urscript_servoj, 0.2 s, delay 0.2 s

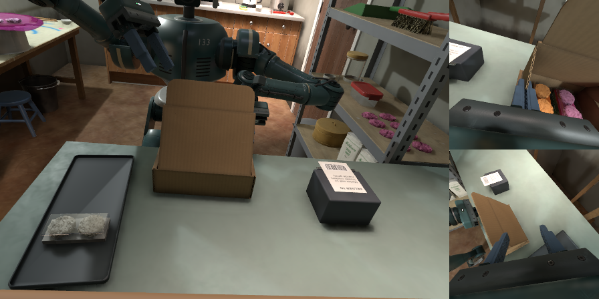R joints 129 26 -102 78 -54 60 -25, 545 -10 293, 36 56 -74, 93 -30 23, 64. L joints 71 58 -74 138 -164 84 81, 496 199 109, 93 3 -36, 4 -100 2, 2. Torso joints 224. Base. Camera 1079 90 463, -83 8 -55, 2 99 11
servoj([2.2440, 0.4499, -1.7875, 1.3660, -0.9346, 1.0531, -0.4364]) # right
rq_move(107) # right
servoj([1.2463, 1.0042, -1.2857, 2.4126, -2.8618, 1.4709, 1.4078]) # left
rq_move(250) # left
set_torso([0.224])
set_base([0.000, 0.000, 0.0000])

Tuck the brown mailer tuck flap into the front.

servoj([2.1503, 0.1541, -1.6912, 0.9756, -0.8456, 1.3023, -0.7219]) # right
servoj([1.2473, 1.0010, -1.2872, 2.4061, -2.8558, 1.4727, 1.4045]) # left
rq_move(248) # left
set_base([0.000, 0.000, 0.0001])
